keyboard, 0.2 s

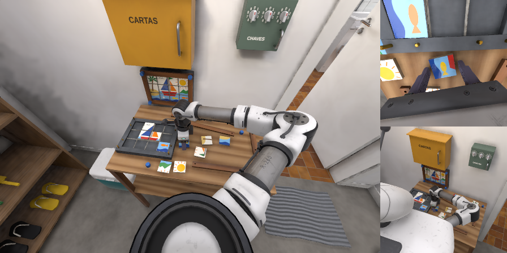R -31 610 421, 0 100 0, -4 0 100, 66. Base. Camera 629, 0 76 65, 100 0 0

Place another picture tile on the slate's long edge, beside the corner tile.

> f1 x40
